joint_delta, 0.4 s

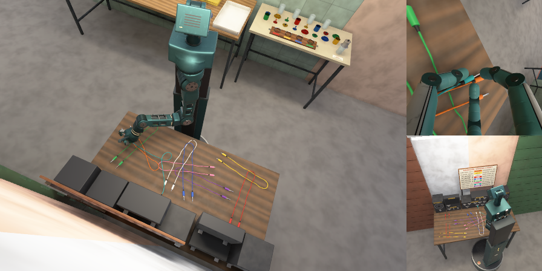R joints 67 -5 109 17 -69 82, 214 -388 85, -16 -66 -74, -93 -16 34, 23, tips 0 -20 153, 17 10 153, -17 10 153. Torso joints 738. Base. Camera 804 85 1374, -48 3 -88, -14 98 11

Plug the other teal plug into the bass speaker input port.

R368440448252693763501t500500500i500500500m500500500 B500500500
